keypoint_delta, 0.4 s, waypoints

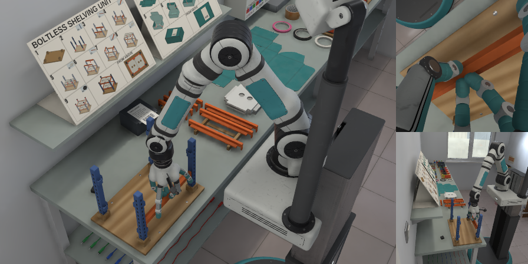R -90 1288 1023, 7 100 -5, -82 9 56, 7, tips 0 -12 146, 90 -29 145, 6 9 145, -6 10 145, -89 -29 145. Base. Camera 1417, 1 70 72, 100 -1 0

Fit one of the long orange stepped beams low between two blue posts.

R498507501504500497497501503t500528479i500500500m494476483r505479486l500500500 B500500500
